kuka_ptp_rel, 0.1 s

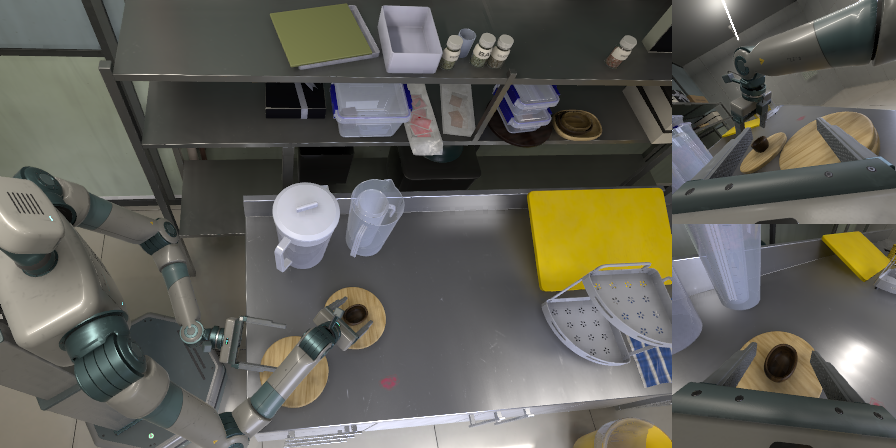R joints 12 29 -5 107 -149 64 1, 693 -348 95, 76 16 -63, 21 -98 0, 99. L joints 31 -1 -100 94 118 59 67, 428 -312 106, 74 -68 3, -60 -68 -42, 118. Torso joints 788. Camera 249 -605 1523, 35 34 -87, 82 -56 11

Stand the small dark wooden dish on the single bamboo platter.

R: PTP_REL {A1 0.19, A2 0.71, A3 0.47, A4 1.87, A5 0.56, A6 1.81, A7 0.92}
L: GRIP(118.3)
